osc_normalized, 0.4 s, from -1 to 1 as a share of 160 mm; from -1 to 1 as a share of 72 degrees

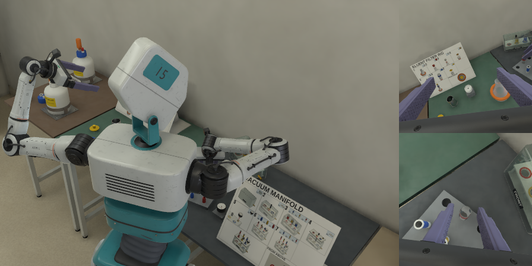R 520 -80 97, 48 17 -86, 34 -94 0, 49. L 410 414 505, 74 -43 -51, -59 -78 -20, 128. Base. Camera -985 -523 1416, 77 25 -59, 32 -95 2

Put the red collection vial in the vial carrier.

[0.031, 0.007, -0.050, 0.000, 0.000, 0.000, 0.24, 0.000, 0.000, 0.000, 0.000, 0.000, 0.000, -1.00, 0.000, 0.000, 0.000]
